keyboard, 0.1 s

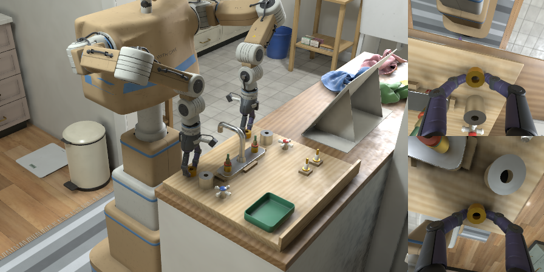R -38 917 1283, 0 100 0, -42 0 -91, 28, tips 0 -22 145, 0 23 146. L 161 916 1519, -1 100 0, 43 1 90, 28, tips 0 21 145, 0 -23 146. Base. Camera 960, 0 52 85, 100 0 0

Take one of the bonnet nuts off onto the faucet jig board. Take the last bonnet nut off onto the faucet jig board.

R> x15 L> f1 x15
